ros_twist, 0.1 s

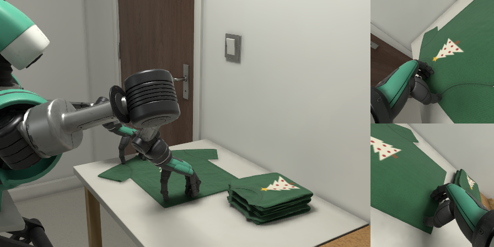R 501 -134 18, 0 1 -100, 100 -3 0, 60, tips 15 10 125, 21 84 126, 4 85 125, -12 85 122, -27 83 111. L 512 179 16, 1 -1 -100, -100 3 -1, 60, tips 15 -9 124, 21 -84 126, 4 -84 125, -12 -85 122, -27 -84 111. Base. Camera -91 -1097 593, 51 80 -30, 84 -54 1

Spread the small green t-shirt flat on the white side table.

right_twist: {linear: {x: 0.000, y: 0.000, z: -0.011}, angular: {x: 0.00, y: 0.00, z: 0.00}}
right_gripper: {position: 0.060}
right_thumb: {thumb_x: 0.000, thumb_y: 0.000, thumb_z: 0.000}
right_index: {index_x: 0.000, index_y: 0.000, index_z: 0.000}
right_middle: {middle_x: 0.000, middle_y: 0.000, middle_z: 0.000}
right_ring: {ring_x: 0.000, ring_y: 0.000, ring_z: 0.000}
right_little: {little_x: 0.000, little_y: 0.000, little_z: 0.000}
left_twist: {linear: {x: 0.000, y: 0.000, z: -0.011}, angular: {x: 0.00, y: 0.00, z: 0.00}}
left_gripper: {position: 0.060}
left_thumb: {thumb_x: 0.000, thumb_y: 0.000, thumb_z: 0.000}
left_index: {index_x: 0.000, index_y: 0.000, index_z: 0.000}
left_middle: {middle_x: 0.000, middle_y: 0.000, middle_z: 0.000}
left_ring: {ring_x: 0.000, ring_y: 0.000, ring_z: 0.000}
left_little: {little_x: 0.000, little_y: 0.000, little_z: 0.000}
cmd_vel: {linear: {x: 0.000, y: 0.000}, angular: {z: 0.00}}
